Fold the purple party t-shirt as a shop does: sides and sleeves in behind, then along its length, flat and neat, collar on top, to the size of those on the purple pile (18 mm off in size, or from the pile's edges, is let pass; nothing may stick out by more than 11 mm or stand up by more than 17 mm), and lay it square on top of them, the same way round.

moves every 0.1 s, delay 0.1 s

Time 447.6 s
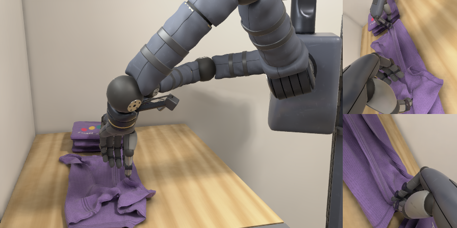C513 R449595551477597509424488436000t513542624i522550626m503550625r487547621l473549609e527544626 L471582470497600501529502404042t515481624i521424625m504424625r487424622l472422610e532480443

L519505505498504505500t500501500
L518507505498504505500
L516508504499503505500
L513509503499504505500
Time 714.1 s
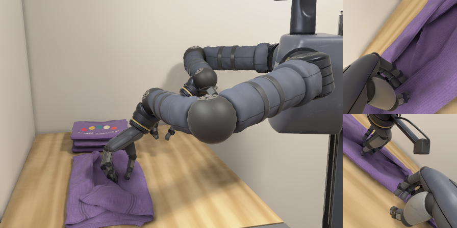C513 R489584543475597495409475466021t515529624i521565625m504565625r487565622l472568609e520535636 L462600502503599486599498511016t515469625i521438626m504437625r488437622l472435609e517545436

Lt500495500i500507500m500505500r500505500l500505500
Lt500495500i500507500m500505500r500505500l501505500
Lt500495500i500507499m500505500r500505500l501505500
Lt500495500i500507498m500505500r500505500l500505500
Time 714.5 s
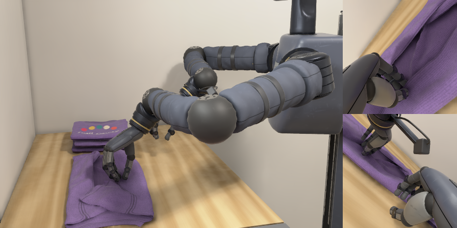C513 R489584543475597495409475466021t515529624i521565625m504565625r487565622l472568609e520535636 L462600502503599486599498511002t515462625i522446626m504444625r488444622l472442609e517545436

Lt500493499m500505500r500505500l500504500
Lt500492499m500506500r500505500l500505500
Lt500495498i499503499m500501499r500505500l500505500
Lt502483494i498510496m501504497
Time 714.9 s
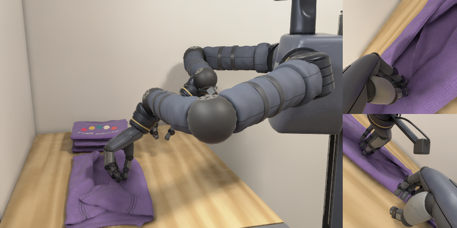C513 R489584543475597495409475466021t515529624i521565625m504565625r487565622l472568609e520535636 L462600502503599486599498511000t515461626i522448626m504449626r487450622l472448609e517545436

Lt503471487i497517493m501508495
Lt505463482i497521491m501510495
hold
hold
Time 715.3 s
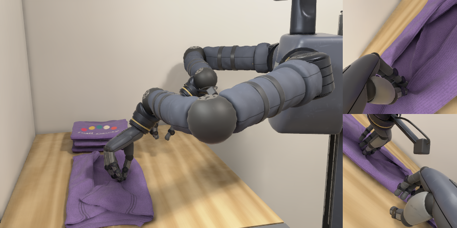C513 R489584543475597495409475466021t515529624i521565625m504565625r487565622l472568609e520535636 L462600502503599486599498511000t514459625i523449626m504449626r487453622l472451609e517545436

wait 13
L499499500
hold
L498498500
L497497499501500501500
